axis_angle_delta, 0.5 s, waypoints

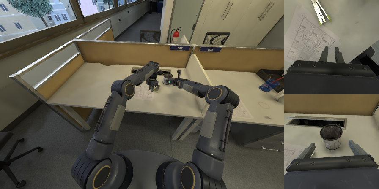R 800 -187 849, 84 22 -50, 25 -97 0, 110. L 642 -5 849, 0 0 -100, -82 -57 0, 21. Camera 52 8 1436, 66 7 -74, 11 -99 0

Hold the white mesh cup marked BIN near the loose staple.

right position: 7.7 1.9 -4.6; rotation: 0.21 -0.92 0.32 0.3
left position: 0.1 0.0 0.0
